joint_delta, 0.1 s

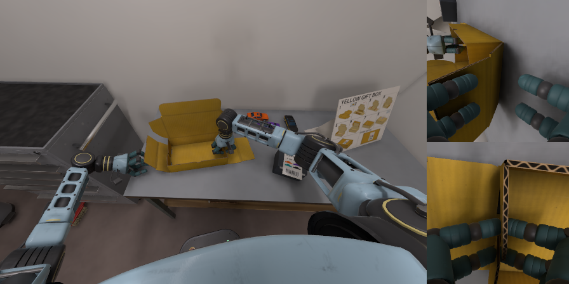R joints 52 30 -68 82 58 -85 -48, 502 -149 15, 1 0 -100, -7 100 0, 0, tips 19 -2 107, 19 12 107, -19 6 109, -19 -7 109. L joints 18 33 -13 72 97 -84 -92, 481 202 53, 6 -88 -47, -3 47 -88, 39, tips 19 28 112, 19 -27 112, -19 -27 112, -19 27 112. Torso joints 730. Base. Head -12 53. Camera 124 -13 622, 59 -13 -80, -21 -98 0

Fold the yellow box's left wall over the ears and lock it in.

R497496497488500505493500t500503498i500494497m500490493r500510494 L501499499498500499499499t500501500i500500500m500500500r500500500
